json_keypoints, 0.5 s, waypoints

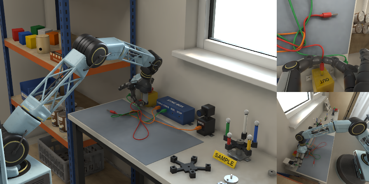R 869 105 780, -3 38 -92, 15 91 38, 0, tips 0 -15 158, 30 116 164, 0 8 161, -30 114 166. Camera -642 -1431 1688, 66 66 -37, 71 -71 0
{"arm": {"points": [872.2, 59.1, 891.2, 867.2, 95.9, 776.7, 870.3, 114.2, 784.2], "thumb": [0.0, -14.8, 158.3], "index": [30.3, 116.1, 163.8], "middle": [0.0, 7.9, 160.5], "ring": [-30.3, 114.0, 165.9]}}

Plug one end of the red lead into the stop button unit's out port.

{"arm": {"points": [884.8, 59.3, 892.4, 879.5, 95.9, 777.8, 881.7, 114.3, 785.4], "thumb": [0.0, -11.7, 156.6], "index": [30.3, 115.9, 164.0], "middle": [0.0, 2.3, 157.2], "ring": [-30.3, 119.6, 160.9]}}
